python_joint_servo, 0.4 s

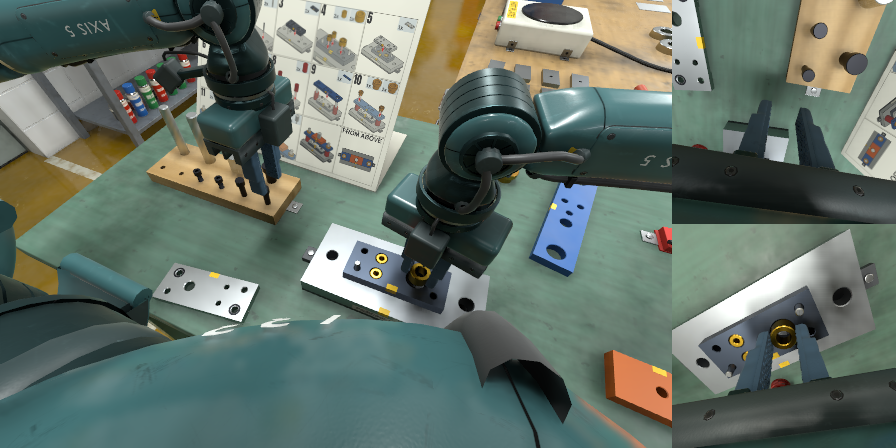R joints 97 14 -93 116 -85 86 -65, 316 10 70, 0 0 -100, -24 -97 0, 25. L joints 97 66 -85 129 -81 97 -28, 342 246 115, 0 1 -100, 100 -4 0, 26. Torso joints 338. Base. Head 24 52. Camera 98 31 408, 56 25 -79, 41 -91 0
right.servo_j([1.685, 0.253, -1.621, 2.024, -1.484, 1.505, -1.138])
right.gripper.move(0.025)
left.servo_j([1.691, 1.148, -1.477, 2.257, -1.408, 1.700, -0.486])
left.gripper.move(0.026)
torso.move(0.338)
base.move(0.000, 0.000, 0.000)
head.move(0.420, 0.909)

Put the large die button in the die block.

right.servo_j([1.670, 0.252, -1.637, 2.024, -1.505, 1.494, -1.138])
right.gripper.move(0.001)
left.servo_j([1.691, 1.146, -1.477, 2.255, -1.409, 1.700, -0.486])
